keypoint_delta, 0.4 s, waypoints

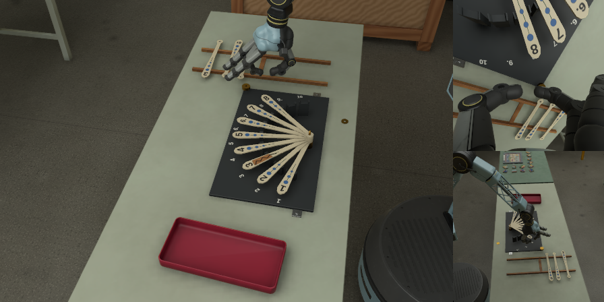R 89 925 1241, -15 99 -3, -97 -16 -17, 19, tips 0 -23 157, 30 124 158, 0 20 160, -30 118 162. Camera 1008, -2 71 70, 100 4 0

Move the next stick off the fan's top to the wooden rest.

R553504360505500501512502479t500500500i500502499m500499500r500503497
